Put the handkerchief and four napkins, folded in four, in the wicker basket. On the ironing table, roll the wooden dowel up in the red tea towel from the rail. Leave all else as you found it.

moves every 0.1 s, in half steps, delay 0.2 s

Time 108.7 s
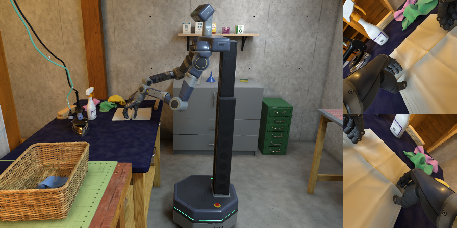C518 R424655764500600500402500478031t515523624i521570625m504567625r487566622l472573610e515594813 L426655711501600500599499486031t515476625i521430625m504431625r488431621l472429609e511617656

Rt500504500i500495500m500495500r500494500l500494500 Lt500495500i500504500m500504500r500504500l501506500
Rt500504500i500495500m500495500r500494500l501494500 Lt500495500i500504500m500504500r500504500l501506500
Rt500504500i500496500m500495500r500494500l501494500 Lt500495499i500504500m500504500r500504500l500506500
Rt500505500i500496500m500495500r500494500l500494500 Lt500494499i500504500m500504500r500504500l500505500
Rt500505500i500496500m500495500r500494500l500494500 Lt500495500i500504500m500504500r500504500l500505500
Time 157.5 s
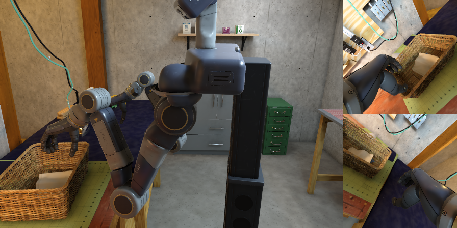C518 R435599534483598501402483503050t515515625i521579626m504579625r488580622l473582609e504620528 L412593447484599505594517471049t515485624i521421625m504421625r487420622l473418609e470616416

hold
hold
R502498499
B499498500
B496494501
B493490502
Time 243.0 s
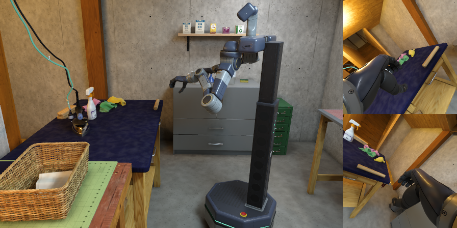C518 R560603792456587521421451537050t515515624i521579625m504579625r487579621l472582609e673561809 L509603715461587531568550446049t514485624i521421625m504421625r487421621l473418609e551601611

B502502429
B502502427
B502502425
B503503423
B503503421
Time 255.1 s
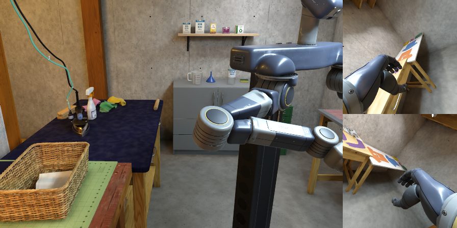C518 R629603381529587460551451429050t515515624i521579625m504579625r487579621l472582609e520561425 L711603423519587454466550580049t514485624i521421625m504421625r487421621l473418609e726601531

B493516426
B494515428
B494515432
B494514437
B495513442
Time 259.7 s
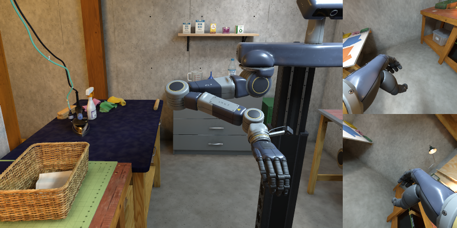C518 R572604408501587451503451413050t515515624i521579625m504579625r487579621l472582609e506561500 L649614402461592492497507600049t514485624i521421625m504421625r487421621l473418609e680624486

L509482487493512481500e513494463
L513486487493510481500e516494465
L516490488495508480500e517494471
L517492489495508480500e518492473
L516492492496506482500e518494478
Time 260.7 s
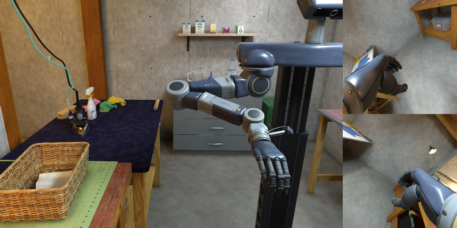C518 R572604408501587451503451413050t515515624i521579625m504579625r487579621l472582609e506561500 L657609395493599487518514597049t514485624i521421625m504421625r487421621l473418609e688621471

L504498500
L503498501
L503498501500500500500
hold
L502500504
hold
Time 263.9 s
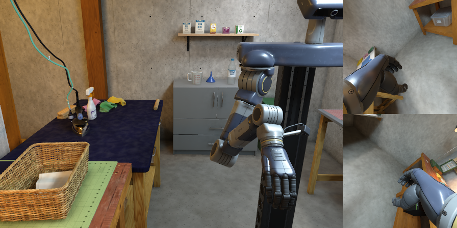C518 R574608404500599487498487401050t515515624i521579625m504579625r487579621l472582609e551616487 L659609394497599487520514597049t514485624i521421625m504421625r487421621l473418609e690620470

B492491482
B488486473
B484482465
B481479457
R497500504 B477476450
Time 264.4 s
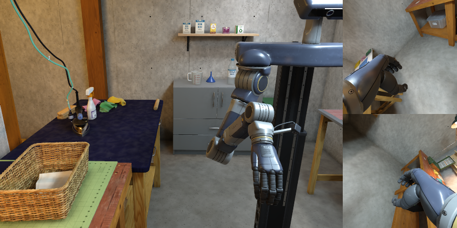C518 R563608412498599487491487401050t515515624i521579625m504579625r487579621l472582609e544616500 L646609397496599487526514596049t514485624i521421625m504421625r487421621l473418609e680620472

B474472444
B472470438
B470468433
B467466428
B465464425
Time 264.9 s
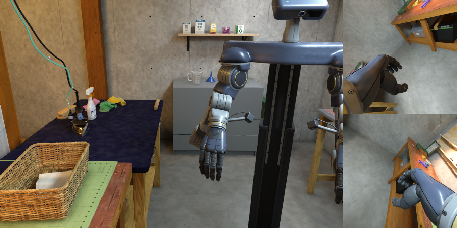C518 R529608447496599487470487406050t515515624i521579625m504579625r487579621l472582609e529616538 L607609414494599488546514588049t514485624i521421625m504421625r487421621l473418609e655620480

B464463423
B463463421
B463462420
B464462421
B464463423
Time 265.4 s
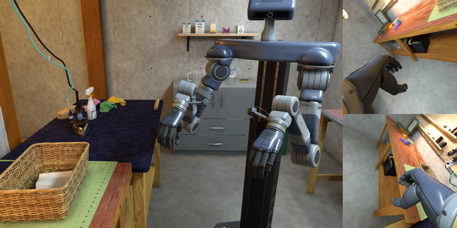C518 R498608498493599489446487417050t515515624i521579625m504579625r487579621l472582609e522616581 L565608446491599490568514572049t514485624i521421625m504421625r487421621l473418609e632620494

B465465425
B467466427
B469467431
B471469437
B474472443
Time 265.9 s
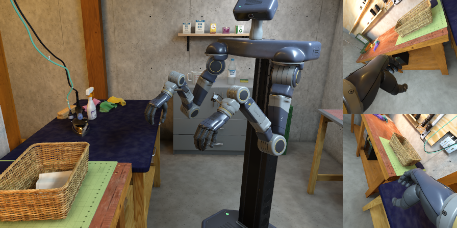C518 R481608569490599491422486439050t515515624i521579625m504579625r487579621l472582609e532616644 L528608498488599493587514547049t514485624i521421625m504421625r487421621l473418609e605620525

B477475449
B480479456
B483482463
B487486471
B491490479
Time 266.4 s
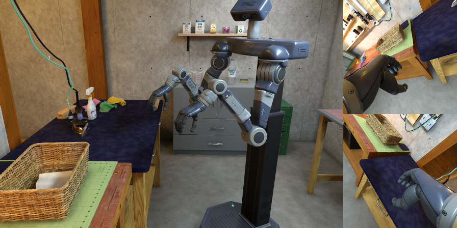C518 R482608611488599493412486454050t515515624i521579625m504579625r487579621l472582609e544616671 L515608533487599496595514530049t514485624i521421625m504421625r487421621l473418609e596620542

B495494488
hold
B501496499
B503489497
B505481494
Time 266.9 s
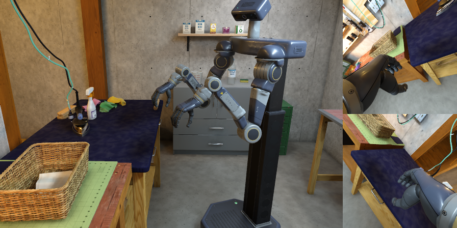C518 R485608627488599494409486461050t515515624i521579625m504579625r487579621l472582609e550616682 L511608546487599497596514523049t514485624i521421625m504421625r487421621l473418609e593620550

B506475491
B506469489
B507463488
B509458486
B510453484
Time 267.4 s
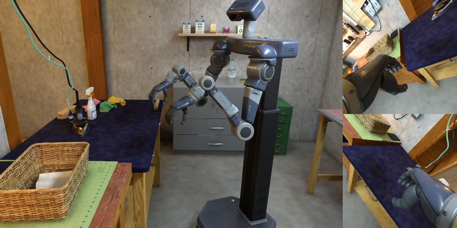C518 R478608642487599495408487464050t515515624i521579625m504579625r487579621l472582609e545616698 L502609560487599497597514520049t514485624i521421625m504421625r487421621l473418609e583620564

B511448482
B512444481
B512441480
B513438479
B513436479
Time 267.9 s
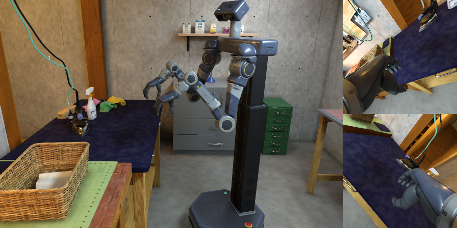C518 R465608676487599496406487470050t515515624i521579625m504579625r487579621l472582609e535616729 L484609593486599498598514513049t514485624i521421625m504421625r487421621l473418609e564620593

B514435478
B514434477
B514433477
B513434478
B513435479
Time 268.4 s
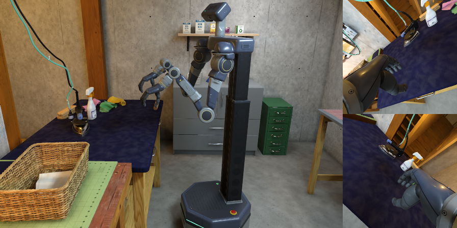C518 R453608722487599497403487478050t515515624i521579625m504579625r487579621l472582609e527616769 L464609638486599499599514505049t514485624i521421625m504421625r487421621l473418609e544620630

B513437479
B512440480
B511444481
B511448482
B511452483
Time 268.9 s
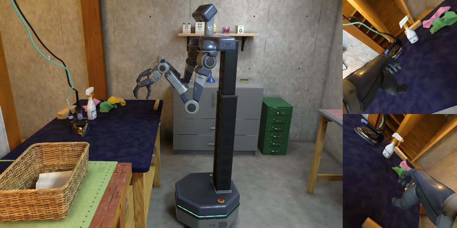C518 R444609767487599498402487486050t515515624i521579625m504579625r487579621l472582609e522616806 L449608682486599500599514497049t514485624i521421625m504421625r487421621l473418609e528620667

B509457485
B508462487
B507468489
B506474492
B504481494
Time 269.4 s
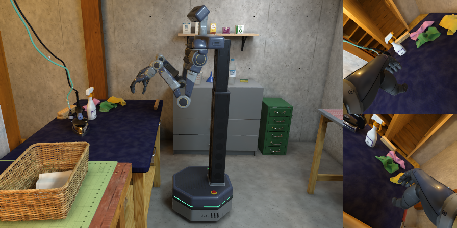C518 R441609799487599499401487492050t515515624i521579625m504579625r487579621l472582609e521616831 L440608714486599501599514491049t514485624i521421625m504421625r487421621l473418609e519620692

B503488496
B501494498
hold
hold
hold
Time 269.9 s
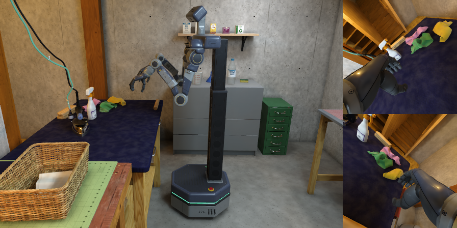C518 R440609808487599499401487493050t515515624i521579625m504579625r487579621l472582609e521616838 L438609723486599501598514489049t514485624i521421625m504421625r487421621l473418609e517620699

hold
hold
R481516494499498498500m500499500
R462530485501498497500t500501500r500499500l500499500
R454534483501498497500i500499500
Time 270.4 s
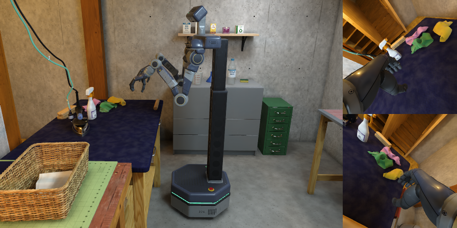C518 R440609808487599499401487493050t515515624i521579625m504579625r487579621l472582609e520616838 L438609723486599502598514489049t514485624i521421625m504421625r487421621l473418609e517620699

R454534485500498496500
R454536485500498496500t500507500i500496500m500498500r500499500l500499500
R454534485501498497500t500501500i500499500m500499500r500499500l500499500
R455534486501496497500t500509499i500495500m500497500l500499500
R455534486501496497500t500499500i500499500m500499500r500499500l500499500
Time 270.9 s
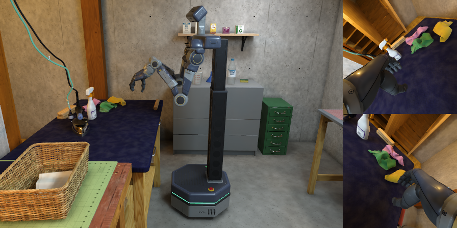C518 R428618804491600499401491491047t515516624i521578625m504578625r487579621l472581609e515614838 L438609723486599502598514489049t514485624i521421625m504421625r487421621l473418609e517620699

R454534485501498497500i500501500r500499500l500499500
R456534484501498497500i500501500r500498500l500498500
R454534485499498498500
R454534485498498496500t499500500e465478497
R454534485500498496500i500499500m500499500
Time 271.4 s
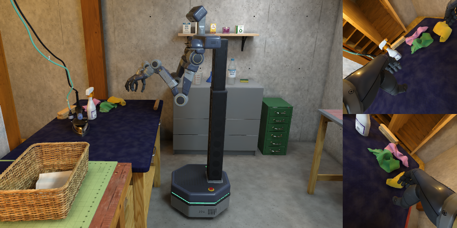C518 R413629799495600500401496488043t515518624i521576625m504576625r488577621l472579609e505609837 L438609723486599502598514489049t514485624i521421625m504421625r487421621l473418609e517620699

R455534486501498497500t500501500r500499500l500499500
R454534485501498497500t501507499i500496499m500498499
R460532486501498497500t500501500i500499500m500499500
R478518491500498500500
hold
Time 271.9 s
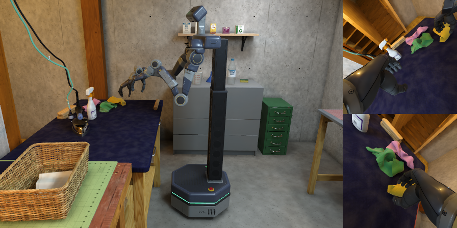C518 R400640795500600500401500486038t515522624i521573625m504575625r488575621l472577609e494603833 L438609723486599501598514489049t514485624i521421625m504421625r487421621l473418609e517620699

hold
R503498501t500499500
hold
R500502500r500497500l500497500
R499512498500496500500t501509499i500496500m500498500
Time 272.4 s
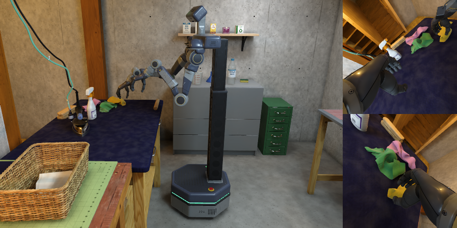C518 R398641795500600500401500485040t515520624i521574625m504575625r488575621l472577609e494602833 L438608723486599502598514489049t514485624i521421625m504421625r487421621l473418609e517620699

R498522496500494500500t500503500i500497500m500497500r500497500
R496526497500492500500t500504500m500498500r500497500l500497500
R497526499500492500500t501512498i500493499m500495499r500496500l500495500
R499522498500494500500t500501500i500498500m500498500r500496500l500496500
R501520497500494500500t501510498i500494499m500496499
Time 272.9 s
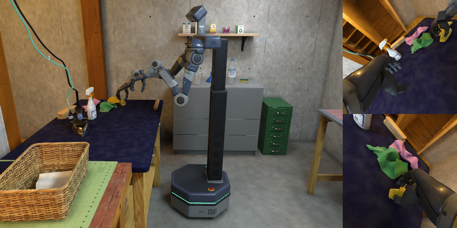C518 R397646794500600500402500481033t515524624i521571625m504572625r488572621l472574609e494602832 L438609723486599502598514489049t514485624i521421625m504421625r487421621l473418609e517620699

R502518499t499496501i500500501m500498500
R502516499500498500500t500508498i500496499r500496500l500496500
R503516501t501518494i499490497m500495499r500496500
R503514501t502524492i499487496m500494498r500496500l500496500
R502512499t501512496i500493498m500496499r500497500l500497500
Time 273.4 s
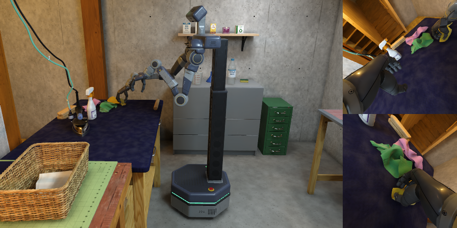C518 R396652794501600500403501477019t515533623i521565625m504568625r488566621l472568609e494603831 L438608723486599502598514489049t514485624i521421625m504421625r487421621l473418609e517620699

R502510499t500498502i500500501r500497500l500496500
Rt499493503i500501501m500500501r500497500
Rt499492503i500501501r500497500l500497500
Rt499493503i500502501m500500501r500497500l500498500
Rt500494502
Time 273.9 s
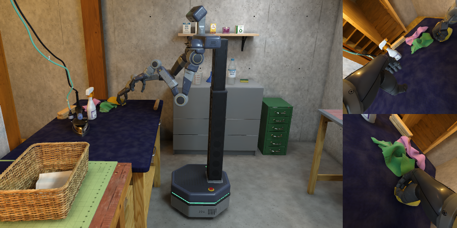C518 R396655794501600500403501477003t516543620i520558624m504563624r488561621l472563609e494603830 L438609723486599502598514489049t514485624i521421625m504421625r487421621l473418609e517620699

Rt500495502i500502501l500499500
Rr500499500l500499500
hold
R503500501t500498500l500499500
R503502501
R503504501
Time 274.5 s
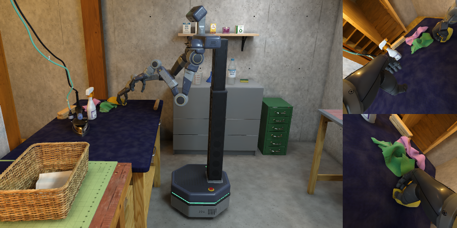C518 R396655794500600500403501477012t515535623i520561625m504563625r488558621l472560609e494603830 L438609723486599502598514489049t514485624i521421625m504421625r487421621l473418609e517620699

R502504499
R502504499t500499501
hold
hold
Rt500503500i500499500
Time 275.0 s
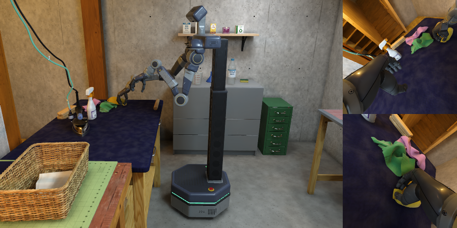C518 R396655794500600500403500477014t515534624i520561625m504563625r488558621l472560609e494603830 L438608723486599502598514489049t514485624i521421625m504421625r487421621l473418609e517620699

Rt501507498i500497499m500498500
Rt501512496i500494498m500497499
Rt501511496i500494498m500496499r500499500l500499500
hold
hold
Rt501504499
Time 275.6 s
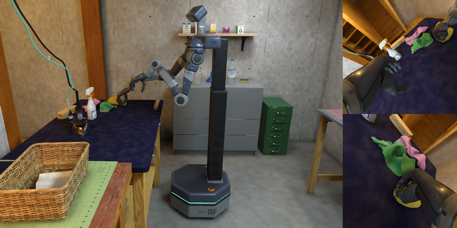C518 R396656794500600500403500477002t516542621i521557624m504560624r488557621l472560609e494603830 L438609723486599502598514489049t514485624i521421625m504421625r487421621l473418609e517620699

hold
hold
Rt501504499i500496499m500499500r500499500l500499500
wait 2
Rt501505498i500495499m500499500l500499500
hold
Rm500499500
Rm500499500r500499500
Rl500499500
R504498500m500499500
R504490498t501505499
R503480496
R503472496i499495499m500499500
R505470497t501505498i499494498r500499500l500499500
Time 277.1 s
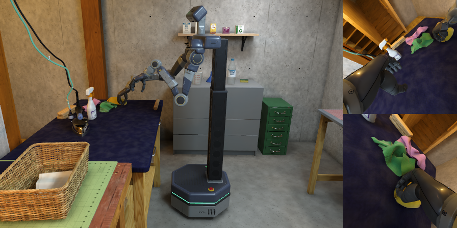C518 R397655794501600500403501477000t516545621i521557625m504557624r488555621l472556609e494603830 L438609723486599502598514489049t514485624i521421625m504421625r487421621l473418609e517620699

R506468495m500498500e493492508
R506468495t501505498i500495498r500498500l500499500
R507468496
R505470497t500495503i500498501m500497501r500496500l500495500
R504482498i500498501r500498500l500497500
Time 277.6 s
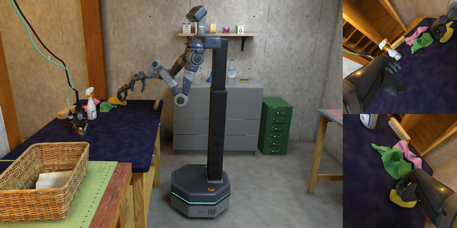C518 R398646792500600500403500477000t515546621i521555624m504556624r488553621l472555609e493602832 L438608723486599502598514489049t514485624i521421625m504421625r487421621l473418609e517620699

Rt500497503i500497501m500497501
Rt500499501m500501500
R503494501t500502499i500498499m500500499
R502468504t500500499i500500499m500501500r500502500l500502500
R501442511t500497500i500502499m500502500r500504500l500505500
